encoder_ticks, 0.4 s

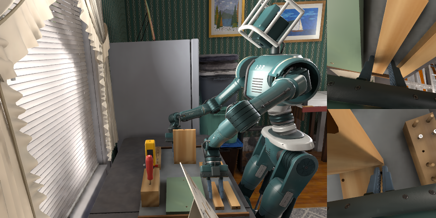R joints 38 26 -49 76 -114 71 125, 500 -102 792, 4 45 -89, 100 -10 0, 6. L joints 75 34 -124 103 58 -83 -7, 356 265 773, 1 50 -86, -100 1 -1, 33. Torso joints 445. Base. Camera 555 1122 1351, 0 -97 -23, -100 1 -4
2480,2344,1486,2911,748,2858,3472,6,2899,2439,633,3220,2711,1105,1970,33,445,0,0,2048

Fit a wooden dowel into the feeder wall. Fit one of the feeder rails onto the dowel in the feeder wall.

2479,2346,1486,2916,747,2857,3474,21,2921,2459,651,3254,2725,1099,1976,0,445,0,0,2048
